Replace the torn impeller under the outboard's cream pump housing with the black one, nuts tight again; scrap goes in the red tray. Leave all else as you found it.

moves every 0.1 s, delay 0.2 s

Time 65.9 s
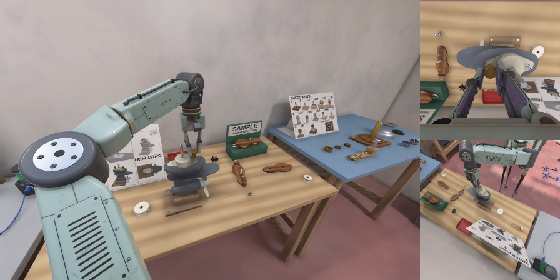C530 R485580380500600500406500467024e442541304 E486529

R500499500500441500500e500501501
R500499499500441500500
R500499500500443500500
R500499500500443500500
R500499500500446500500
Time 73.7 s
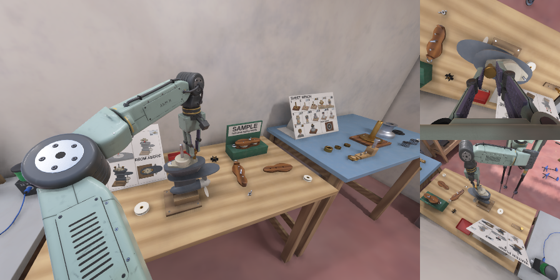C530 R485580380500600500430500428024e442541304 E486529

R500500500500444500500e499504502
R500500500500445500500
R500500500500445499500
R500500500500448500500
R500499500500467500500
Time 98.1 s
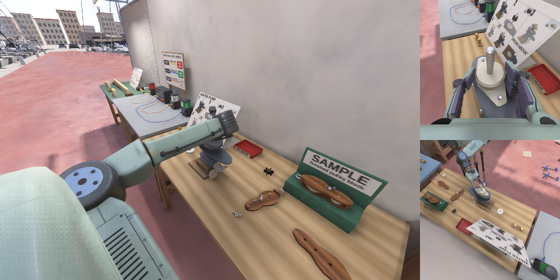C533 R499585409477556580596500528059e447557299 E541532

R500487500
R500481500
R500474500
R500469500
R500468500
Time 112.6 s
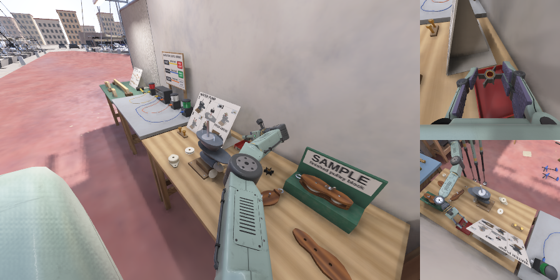C533 R560619452468554578593500538049e524578332 E541532

R504509503501502500500
R502505502
hold
hold
hold
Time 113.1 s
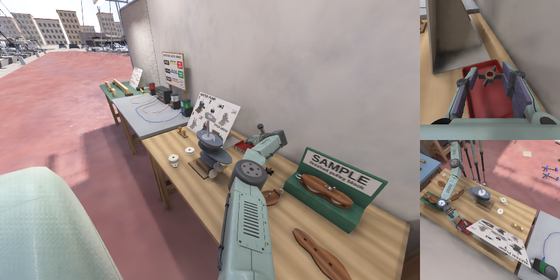C533 R563625454472553580594500533049e528583332 E541532

hold
R500500500
R499503499
R497507497499501500500
R496513496
R497519498
R500522499
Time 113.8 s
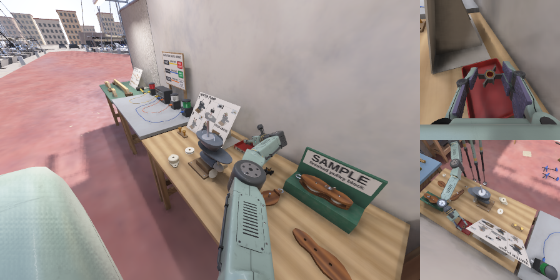C533 R562627453472553580595500533049e526584332 E541532

R500518499
R500511499e502502500
R500507500
R500504501
R500502500
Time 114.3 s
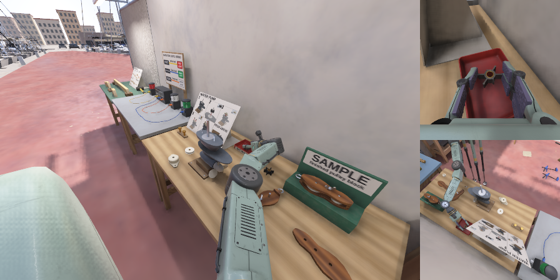C533 R561635453472554580595500532049e526587332 E541532

hold
hold
R499501500500500500515
R499501500500500500513
hold
hold
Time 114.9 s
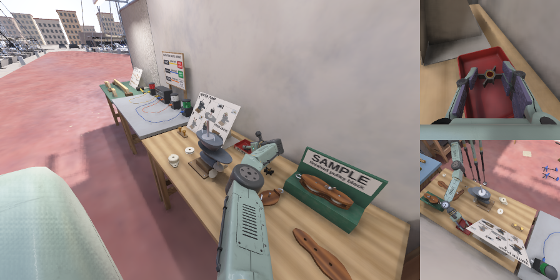C533 R562636453473553580595500532049e526587332 E541532

hold
hold
R501497499
R501492497
R502483493
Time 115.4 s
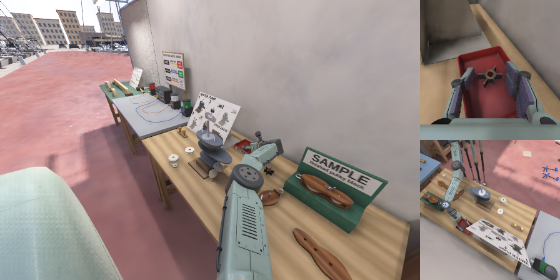C533 R561636453473554580595500532063e526587332 E541532

R504474489
R506471481499503499500
R508472472498508499500
R508476463497511499500
R510479456496513499500e454474496
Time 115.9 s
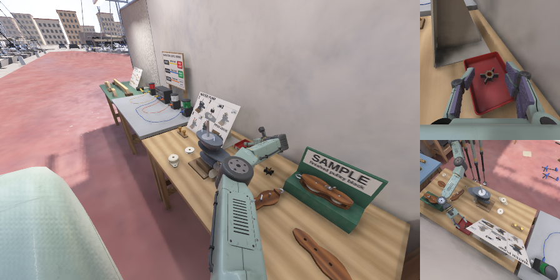C533 R564625446476554581596500529063e518581333 E541532

R512485452495514500500
R513491449495515500500
R513499449495515500500
R513505448495515500500
R513510450495514500500e475494492
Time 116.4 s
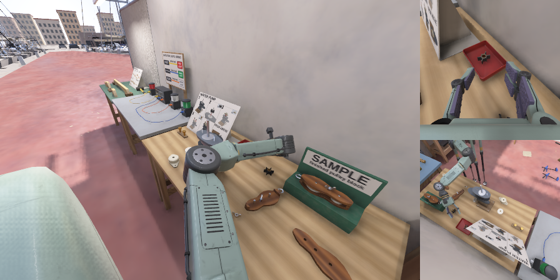C533 R570617422496559580600500505063e495570330 E541532

R512515455496513500500
R509517463496511500500
R507516470497509500500
R505512480498506500500
R504508488498504500500
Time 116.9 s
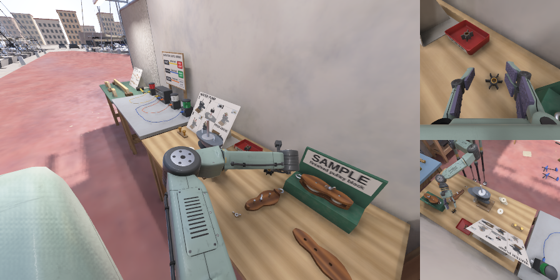C533 R575622400513564576599500483063e482568326 E541532

R502504494
R501502497499502500500
hold
hold
R500500500
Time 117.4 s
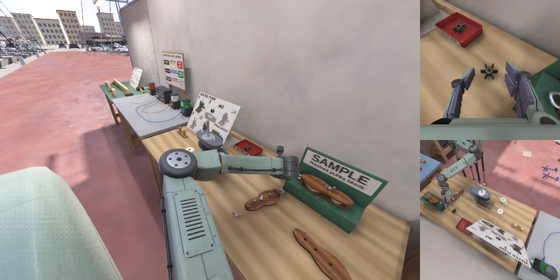C533 R577626394518566573597499476063e480569326 E541532

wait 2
R500505503500499501504
R501511506
R502518511
R503521514
R503519512
R502514509
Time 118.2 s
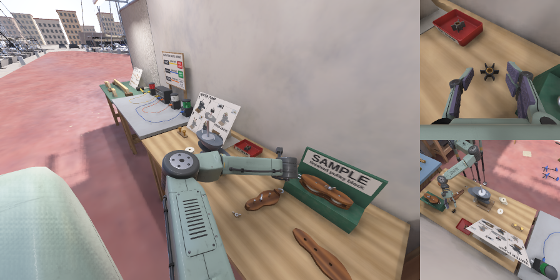C533 R577629396518566573597500476067e481572327 E541532

R501509506
R501506503
R501503502
R500501501
hold
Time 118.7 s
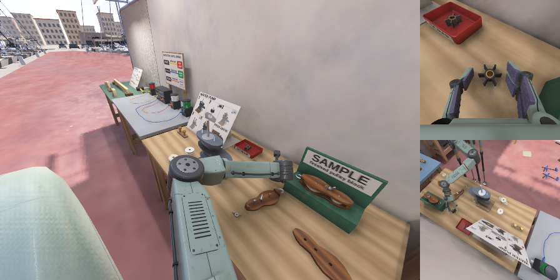C533 R578637401517566573597500477067e484576328 E541532

hold
R500500500501500500475
hold
hold
hold
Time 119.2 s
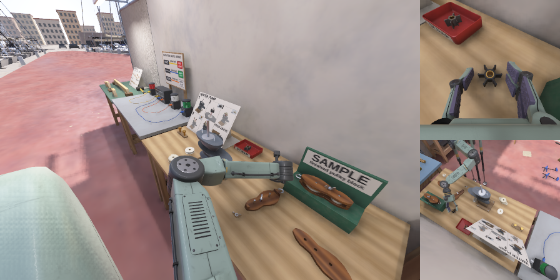C533 R578637401518565574597500476065e484577328 E541532

hold
hold
hold
hold
R500498500
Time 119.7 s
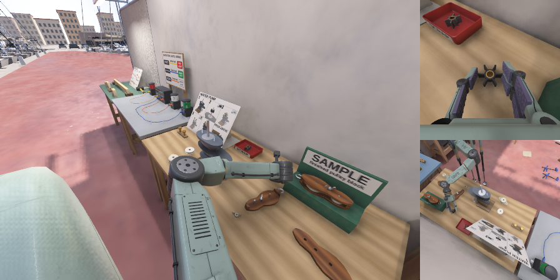C533 R578637401518565574597500476050e484577328 E541532

R500496500
R500491500
R500487500
R500484500
R499482500
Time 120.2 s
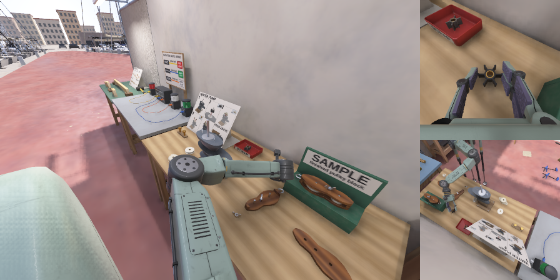C533 R578635401518565574597500477049e484576328 E541532

R499485500
R500489500
R501494500
hold
hold
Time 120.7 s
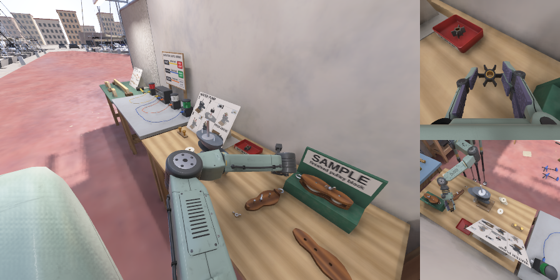C533 R578627401518565574597500477049e483571327 E541532

hold
R495496498500499499500e496494498
R489491497
R479481494500498500500
R471472491499497500500
R464464489499496500500
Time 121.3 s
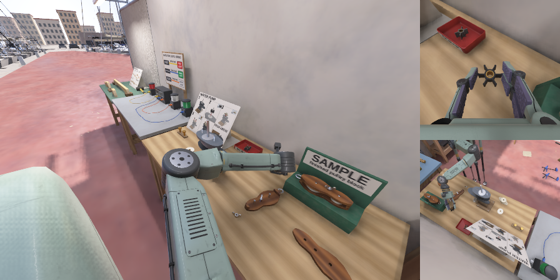C533 R575625400517565574597500478049e481569326 E541532

R461462488500496500500
R459461488500496500500
R458460489500496500500
R459460490500495501500
R459460491500495501500e474486474
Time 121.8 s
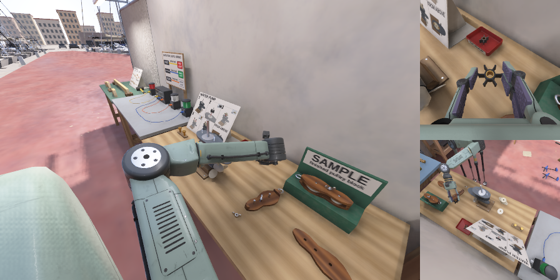C533 R556606394513565575599499484049e466559316 E541532

R459460492499495500500e474496476
R457461493499495500500
R457461494500494500500
R457460496500494500500
R456461498500493500500e483502481
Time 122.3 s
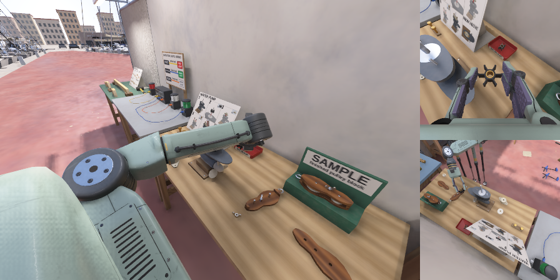C533 R534585389506566575600499492049e452552302 E541532

R455463500500493501500e486505485
R456467504500492501500e490499486
R459470508500492500500e494492487
R465478511500492500500e498492492
R472486512500493500500e500494496
